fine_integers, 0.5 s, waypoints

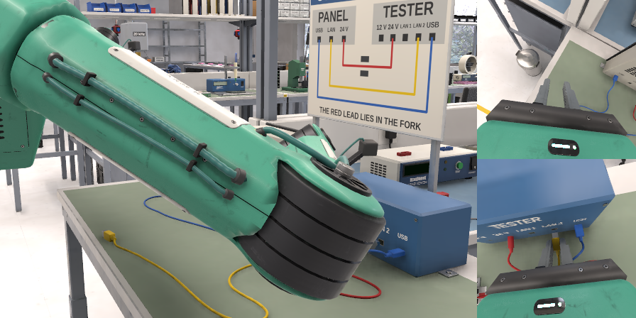R 635 -161 44, 61 5 -79, 8 -100 -1, 15. L 419 518 205, 55 26 -80, 41 -91 -1, 28. Base. Camera 108 -863 368, 38 90 -21, 92 -39 0
63487,-16100,4401,-29427,-1161,-9994,1477,41906,51819,20545,-27860,-6017,-9358,2761,0,0,0

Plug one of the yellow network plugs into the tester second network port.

65380,-15953,4483,-29422,-1158,-9954,25,41885,51813,20555,-27864,-6019,-9358,2761,4,-1,0
